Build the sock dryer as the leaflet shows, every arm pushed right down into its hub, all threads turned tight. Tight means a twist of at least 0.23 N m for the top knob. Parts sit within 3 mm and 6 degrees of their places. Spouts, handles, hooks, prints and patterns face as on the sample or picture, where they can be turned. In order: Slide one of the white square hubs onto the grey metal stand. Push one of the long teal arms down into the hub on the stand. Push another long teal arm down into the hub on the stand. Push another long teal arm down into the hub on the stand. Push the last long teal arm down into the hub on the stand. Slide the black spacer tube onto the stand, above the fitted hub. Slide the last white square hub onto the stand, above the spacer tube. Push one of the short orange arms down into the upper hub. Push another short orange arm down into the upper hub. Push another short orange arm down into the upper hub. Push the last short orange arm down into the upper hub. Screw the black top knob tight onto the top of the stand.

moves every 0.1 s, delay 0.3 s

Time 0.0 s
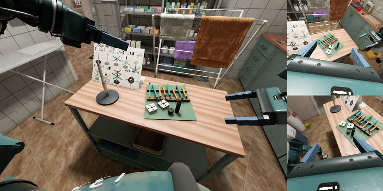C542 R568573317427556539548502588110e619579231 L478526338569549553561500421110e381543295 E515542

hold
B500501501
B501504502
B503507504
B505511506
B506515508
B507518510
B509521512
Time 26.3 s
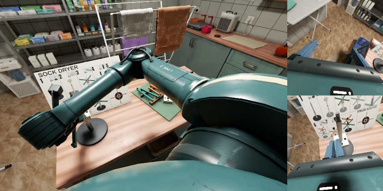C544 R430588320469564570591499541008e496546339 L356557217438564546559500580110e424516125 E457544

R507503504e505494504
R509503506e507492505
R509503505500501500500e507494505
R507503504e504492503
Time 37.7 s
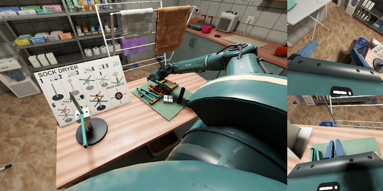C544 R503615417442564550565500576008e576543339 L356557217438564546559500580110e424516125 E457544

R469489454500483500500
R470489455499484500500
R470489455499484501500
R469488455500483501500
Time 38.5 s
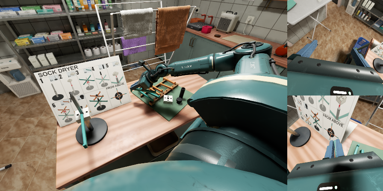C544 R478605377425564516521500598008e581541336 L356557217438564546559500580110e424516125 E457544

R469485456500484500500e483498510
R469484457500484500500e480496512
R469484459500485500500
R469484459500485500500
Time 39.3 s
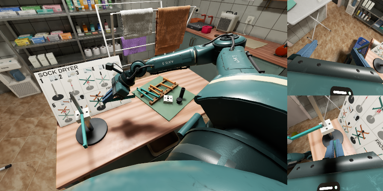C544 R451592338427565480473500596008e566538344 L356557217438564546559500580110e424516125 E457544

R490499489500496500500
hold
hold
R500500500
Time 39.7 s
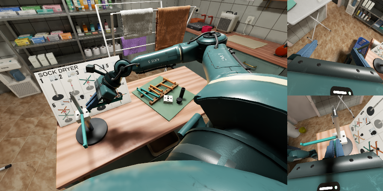C544 R441588326430564468458500591008e553537348 L356557217438564546559500580110e424516125 E457544

R499500500
R496501503500501500500
R493502506500503500500
R492503506500504500500e493496501
R492503506500504500500e493496502
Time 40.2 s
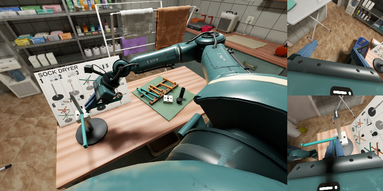C544 R440588326431564468458500591008e552537348 L356557217438564546559500580110e424516125 E457544

R494503505e494499500
R497503503500501500500
R499506501
R500509500
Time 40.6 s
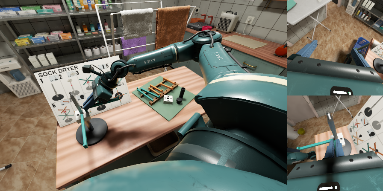C544 R437590329429564471462500593008e549537349 L356558217438564546559500580110e424516125 E457544

R500511500500496500500
R500509500500493500500
R500509500500495499500
hold
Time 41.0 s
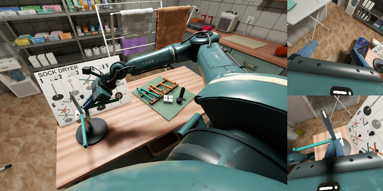C544 R436591329429564472463500593008e548537349 L356557217438564546559500580110e424516125 E457544

hold
R499510499501500498500
R498513499501501497500
R498516499
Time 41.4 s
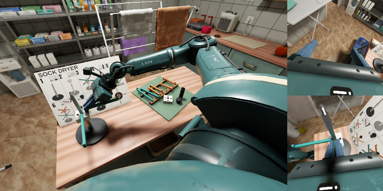C544 R436592330430563467457500590008e547540349 L356557217438564546559500580110e423516125 E457544

R499519499
R499522499
R499524499501500495500
hold
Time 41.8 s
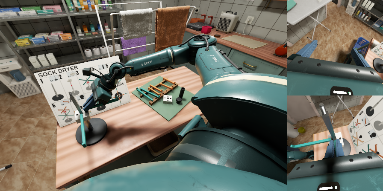C544 R435593330430563468458499591008e547540350 L356557217438564546559500580110e423516125 E457544

hold
hold
R500516499499499496500
R500516499498499495500
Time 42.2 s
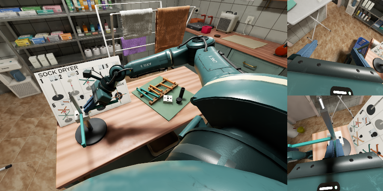C544 R435595330430564469458499591008e546541350 L356557217438564546559500580110e423516126 E457544

hold
R500515499
hold
hold
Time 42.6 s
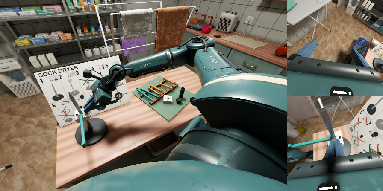C544 R435595330430564467457500590008e546541350 L356557217438564546559500580110e423516125 E457544

R500515499499500498500
R501515500499500499500
hold
hold
R500518499
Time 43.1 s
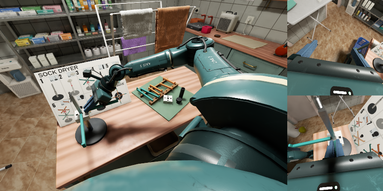C544 R435595330430563466457501590008e546542350 L356557217438564546559500580110e423516125 E457544

R501521499500499496500
R501521499
R501520499500500495500
hold
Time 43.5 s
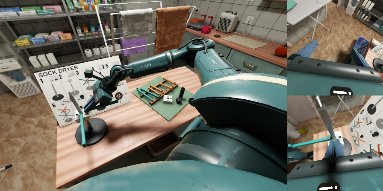C544 R435595330429562466457501590008e546543350 L356557217438564546559500580110e423516126 E457544

hold
R500510499501500496500
R499502500502501497500
R499498500
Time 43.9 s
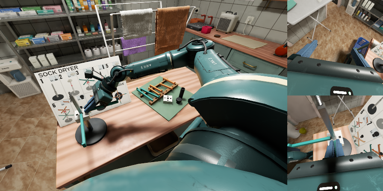C544 R435596330429562466457500590008e546543350 L356557217438564546559500580110e423516126 E457544

R499496500
hold
hold
R500499500
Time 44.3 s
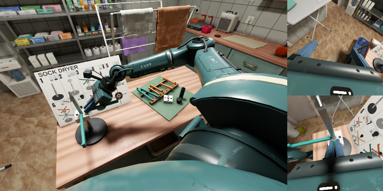C544 R435595329431564467458500591008e546541349 L356557217438564546559500580110e424516125 E457544

hold
R500500500
R500505500
R500509500
R500505500
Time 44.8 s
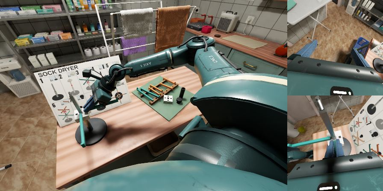C544 R435595329431564468458500591008e546541349 L356557217438564546559500580110e424516125 E457544

R500502500500500499511
R500501500
hold
hold
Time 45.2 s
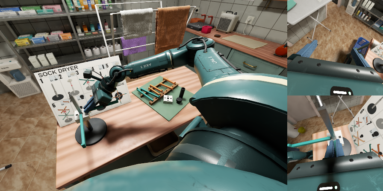C544 R435596330430564468458500591008e546542349 L356557217438564546559500580110e424516125 E457544

hold
hold
R509489504e508492499
R517478508500498499500
R521476511501492498500
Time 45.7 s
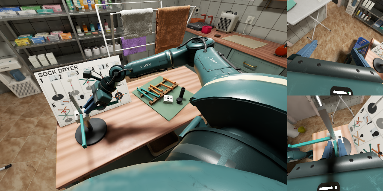C544 R435596329431564468458500591019e546541349 L356557217438564546559500580110e424516125 E457544

R522481513502485496500
R521487515503482495500
R520491516503481495500
R521495517504482495500
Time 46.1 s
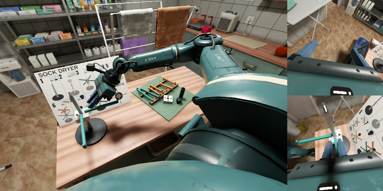C544 R441589333433566465453500588019e552539349 L356557217438564546559500580110e424516125 E457544

R521498518504482495500
R521501519504482496500
R522504519505482496500
R523507519505482496500
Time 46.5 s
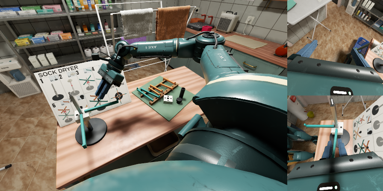C544 R451584340450572452431500572019e551538349 L356557217438564546559500580110e424516125 E457544

R523507519505482497500
R523509519506482497500e492497500
R523511518506482497500e492497501
R524512518506482498500e493499501
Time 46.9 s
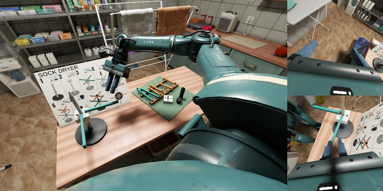C544 R460585348468578446414500551019e547538349 L356557217438564546559500580110e424516125 E457544

R524513518506482498500
R525513519506482499500
R525514518506482499500
R526516517506482499500
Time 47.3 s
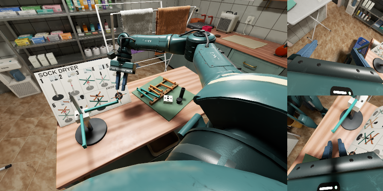C544 R471590356486583447403500525019e544537350 L356557217438564546559500580110e424516125 E457544

R525517517506482500500
R525518517506482501500
R525518516505482501500
R525518515505482501500
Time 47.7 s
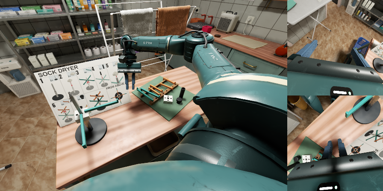C544 R482596364501588453400500498019e544538350 L356557217438564546559500580110e424516125 E457544

R524518514506482501500
R524519512506482502500
R523519511505481502500
R521518510505482503500e512499498
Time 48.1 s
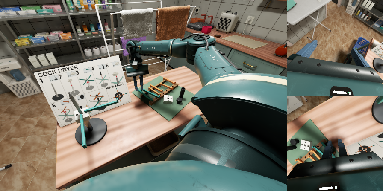C544 R493604372511592462404499471019e547540349 L356557217438564546559500580110e424516125 E457544

R517517508505483503500e513499497
R512514506504485503500
R507510503503489502500
hold
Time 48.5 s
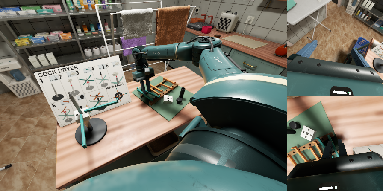C544 R503613377517595473416500446019e552541348 L356557217438564546559500580110e424516125 E457544

R500501500500499500500
hold
R500500500500500500500
R500501499
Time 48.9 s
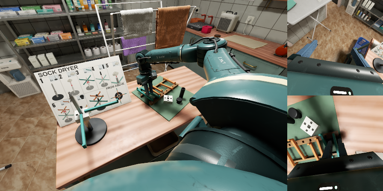C544 R506617378517597481426500433019e555541348 L356557217438564546559500580110e424516125 E457544

R503508498
R506516497500499500500
R507518497
R505517497
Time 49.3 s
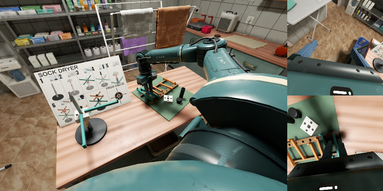C544 R506617378518597481426500432019e555541348 L356557217438564546559500580110e424516125 E457544

R504515496
R503513497
R502508498
hold
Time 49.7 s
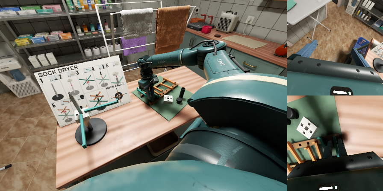C544 R509624377518597481427500432019e556544347 L356557217438564546559500580110e424516125 E457544

hold
R500499500500500500481
hold
hold
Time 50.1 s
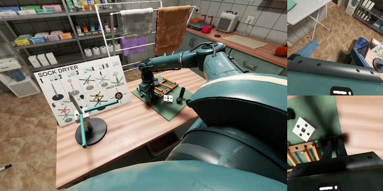C544 R509628376518597481427500432019e556545347 L356557217438564546559500580110e424516125 E457544

hold
hold
hold
R500489500
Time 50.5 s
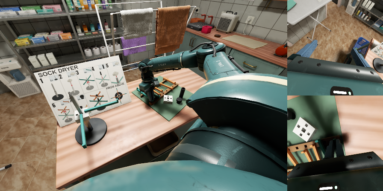C544 R509628376518597481427500432008e557545347 L356557217438564546559500580110e424516125 E457544

R499476499
R495465497500502500500
R491459494500503500500
R483458489500504500500
R473460484500505500500
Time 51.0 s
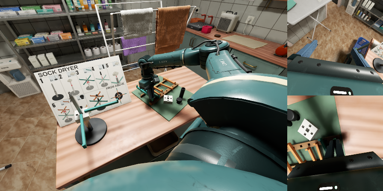C544 R509621376518597481427500432008e558543347 L356557217438564546559500580110e424516125 E457544

R466465481500506500500e484487504
R462470480499506500500e480488505
R459474480499505500500e473491506
R457477480500504500500e471493505
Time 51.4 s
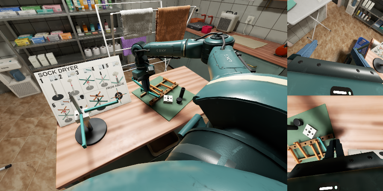C544 R500602370516597481422500437008e558538347 L356557217438564546559500580110e424516125 E457544

R455481480500504500500e467492504
R454484480500505500500e463493503
R453486480500504501500e461493501
R453488480500504501500
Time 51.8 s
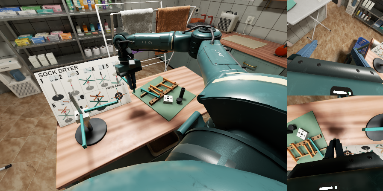C544 R482592361515597479418500443008e547534349 L356557217438564546559500580110e424516125 E457544

R452490480500504501500
R452492480500504500500
R453495480500503500500
R452498479500503501500
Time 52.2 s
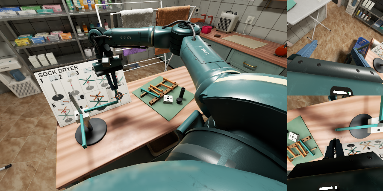C544 R461585352513597478414500449008e530531350 L356557217438564546559500580110e424516125 E457544

R452502478501504501500
R456506477501504500500
R469511480500503500500
R483514485500503501500
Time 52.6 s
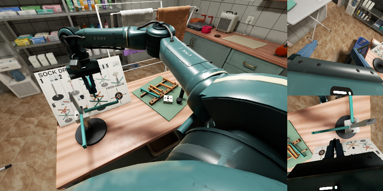C544 R440584343512596477412500453008e511530346 L356557217438564546559500580110e424516125 E457544

R493510492
hold
hold
hold
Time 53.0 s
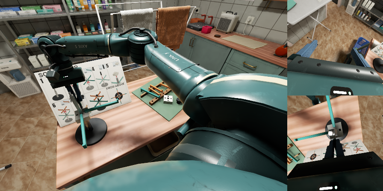C544 R428589335511597477409500458008e497533340 L356557217438564546559500580110e424516125 E457544

R500502498500502500500
R500504495500504500500e501499501
R501505495500504500500e502497501
R501505497500503500500e501499501
R500508498500502500500e502504501
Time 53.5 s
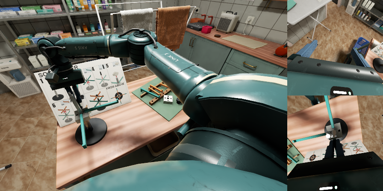C544 R428589334510597476409500459008e497534340 L356557217438564546559500580110e424516125 E457544

R500510500500500500500
R500511500500496500500
R499508500500493500500
R500508499500495500500
